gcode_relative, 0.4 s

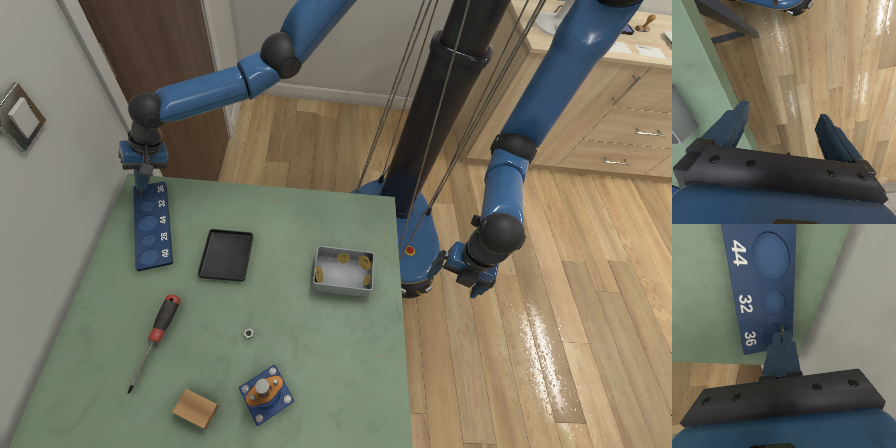R 598 -606 47, 30 -23 -92, 74 -56 38, 0. L 506 202 74, 0 0 -100, 0 100 0, 94. Base. Camera 943 12 813, -52 -13 -85, -41 91 10

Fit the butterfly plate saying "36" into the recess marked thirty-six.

T1 G91 G1 X0.3 Y-0.2 Z-0.1 A0.0 B0.0 C0.0 S26.2
